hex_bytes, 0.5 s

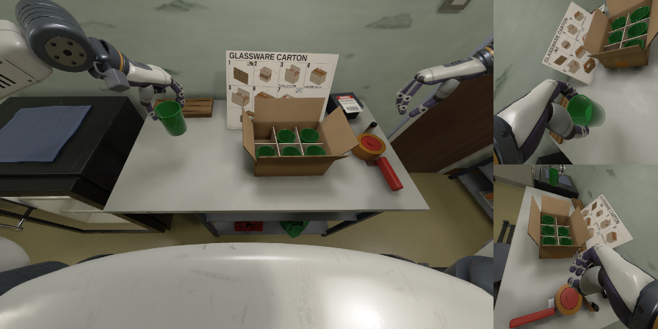R 458 309 378, -12 97 -21, -86 0 51, 10, tips 15 34 124, 21 59 125, 4 59 125, -12 60 122, -28 62 109. L -221 302 379, -9 99 8, -67 0 -74, 63, tips 15 -7 125, 24 -85 125, 6 -84 125, -10 -43 56, -22 -42 51. Base. Head 0 57. Camera 556, 0 84 54, 100 0 0

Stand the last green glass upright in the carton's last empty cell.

800800800800800800E4E800800800800800800800800800800800800800800800BA93E25EB8008008007F8800800800800800800800800800800800800800800800800800800800800
